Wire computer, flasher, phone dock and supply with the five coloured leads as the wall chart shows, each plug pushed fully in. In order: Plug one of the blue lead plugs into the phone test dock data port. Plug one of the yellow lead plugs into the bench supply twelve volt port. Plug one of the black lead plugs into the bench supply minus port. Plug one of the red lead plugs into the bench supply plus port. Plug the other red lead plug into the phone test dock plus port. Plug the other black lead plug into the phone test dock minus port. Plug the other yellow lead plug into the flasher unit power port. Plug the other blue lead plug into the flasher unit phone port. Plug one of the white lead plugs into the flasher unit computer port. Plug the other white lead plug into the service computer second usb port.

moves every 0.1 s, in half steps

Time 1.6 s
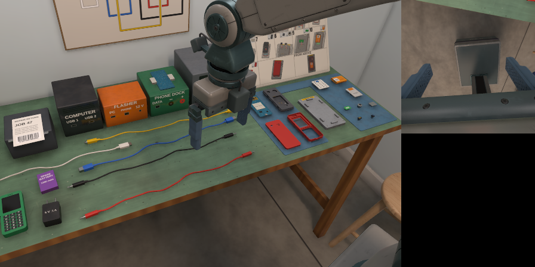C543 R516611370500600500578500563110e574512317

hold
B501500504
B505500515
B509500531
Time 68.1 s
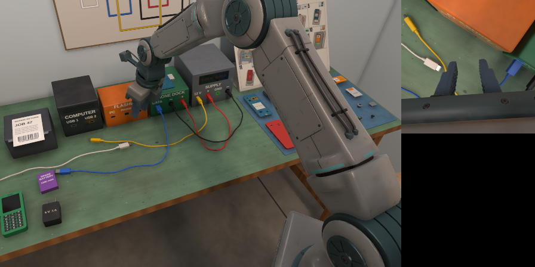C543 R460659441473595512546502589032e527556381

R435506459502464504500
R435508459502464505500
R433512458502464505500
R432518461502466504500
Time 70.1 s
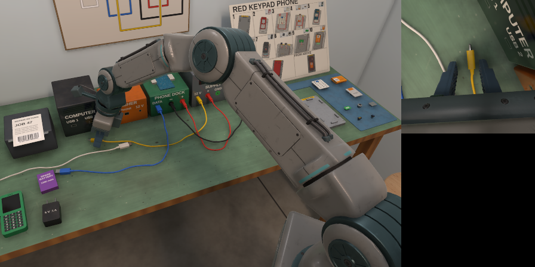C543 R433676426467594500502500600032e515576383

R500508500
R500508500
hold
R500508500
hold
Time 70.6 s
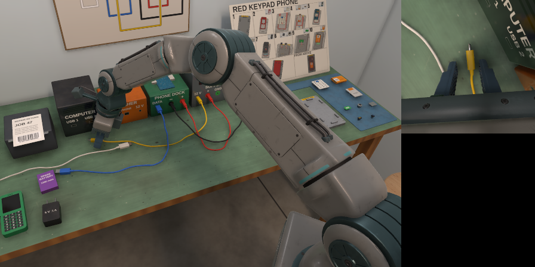C543 R433677427466594501502500600032e515576383

hold
R499506498499500498468
hold
R500504496
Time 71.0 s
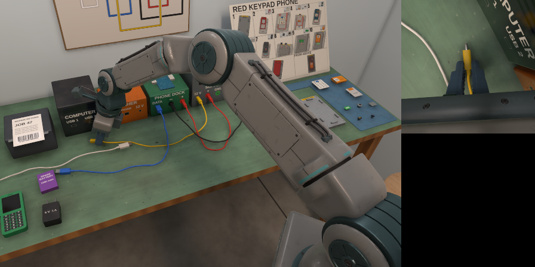C543 R433677427467594501502500600010e515576383

hold
hold
R506484495498506501500
R516462491498512501500
R525440488500520500500
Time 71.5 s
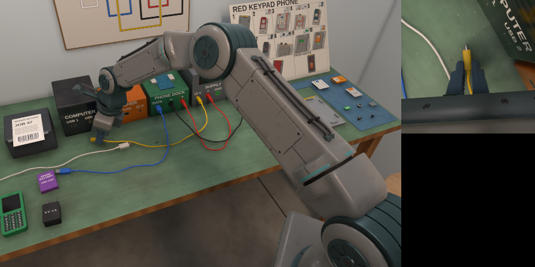C543 R435673426467594501506501600010e516572382

R533436485500528500500
R536446482500534500500
R537464481499536498500
R538478483499536498500
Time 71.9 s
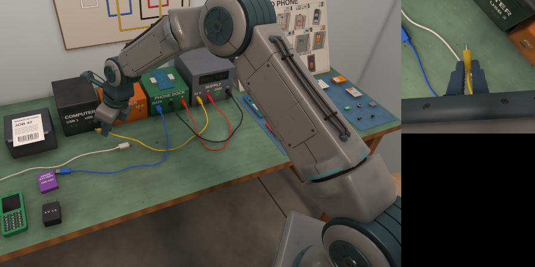C543 R442662422468594509530501595010e519555375

R537486485499536498500
R537492485501536497500
R537494485502536499500
R539496493500536500500
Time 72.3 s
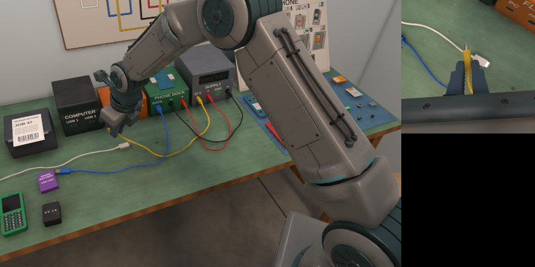C543 R451660418472594518555500584010e518546366

R538496502500536500500
R538500516500536500500
R539504528499536498500
R540508550499536498500
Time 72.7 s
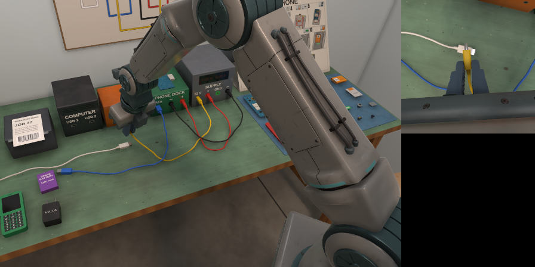C543 R459660421478594524576501565010e516544361

R541512569502534499500
R533514573502528499500
R524518568500522500500
R511526557500516500500
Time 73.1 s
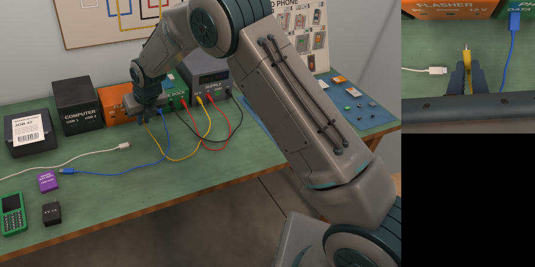C543 R466663436484595529588500547010e514550366

R497532546500510500500
R490528531502506499500
R490522522
R494512511
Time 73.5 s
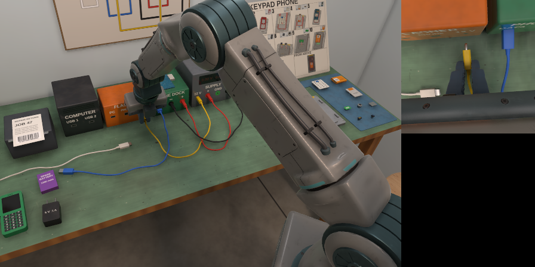C543 R465669444486594530591500542010e511558370

hold
hold
hold
R495496509500502500500
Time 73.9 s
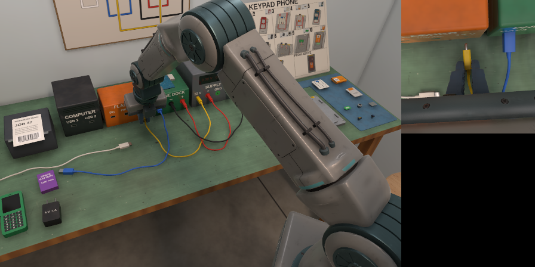C543 R465669445486594530591500542010e511559370

R493492519
R492494521
R492498521501500502500
R488500523
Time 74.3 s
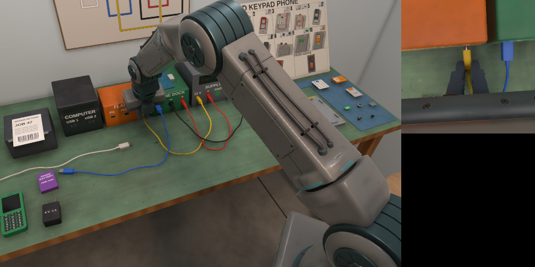C543 R464668448487595529591500541010e511561372

R487500524
R489500520
hold
R492500517
hold
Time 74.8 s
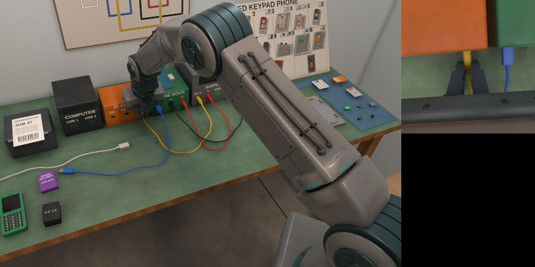C543 R463668449487595528591500541010e510563373

R494500516
R497500508
R500500500
R502500499
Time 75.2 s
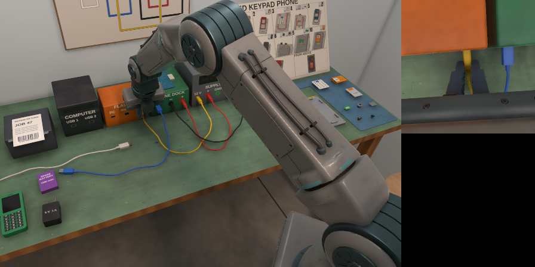C543 R463668449486594530591501541010e511562372

R501500497
R501498497500500500500
hold
R502498499500500500513
hold
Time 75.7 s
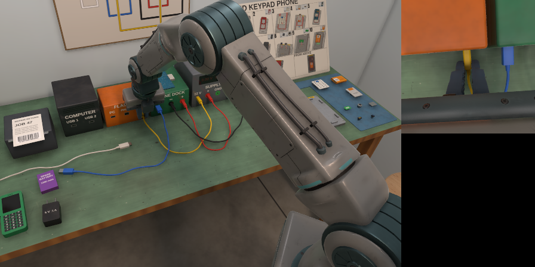C543 R463668449486594530591501541015e511561372

hold
hold
R499498498
R502480495499492498500
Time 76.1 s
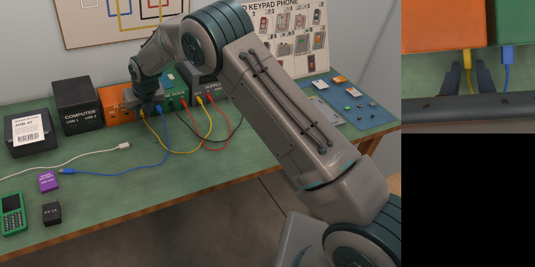C543 R463668449486594530591501541023e511561372

R501458488497484499504
R496450477497476499500
R484456465497468499500
R469474452499464498500
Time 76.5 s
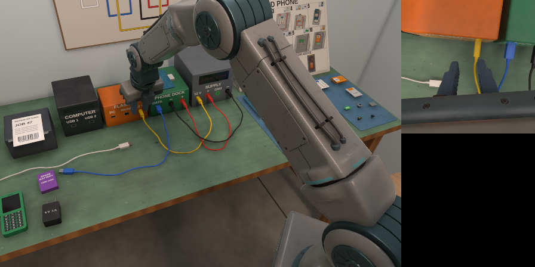C543 R461658443481595525580500560027e516553371

R457494445498464496500
R448504440497462497500
R448506440497462497500
R451504441499464498500
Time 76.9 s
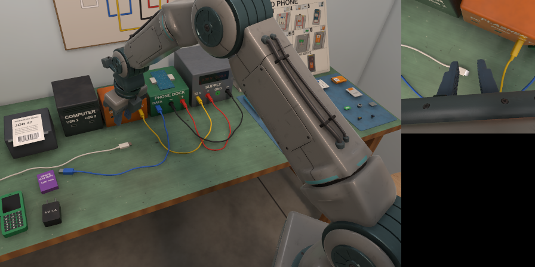C543 R451658430477596518560500580027e516552369

R448504440499462498500
R448506440497462497500
R451506441497464497500
R449506442499464498500
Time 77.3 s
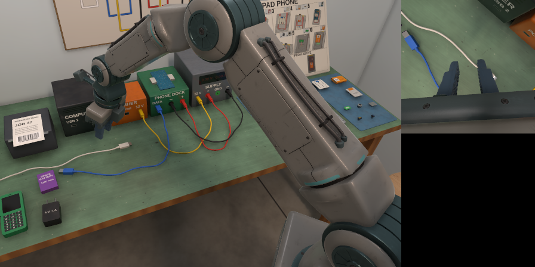C543 R439659417475596510536500593027e513554368

R448506440499462498500
R448510438497462499500
R448514438497464497500
R448524440499468498500
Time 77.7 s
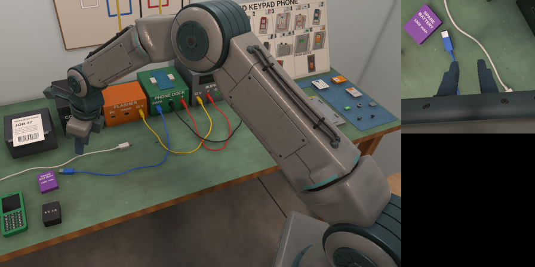C543 R428662403475597502508500600027e508558367

R455532444501472497500
R466528459499480498500
R478518475500488500500
R491510489500494500500
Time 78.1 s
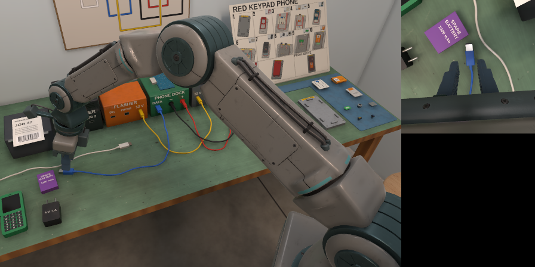C543 R421668395476597499495500600027e503564365

hold
hold
hold
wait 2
R503498501
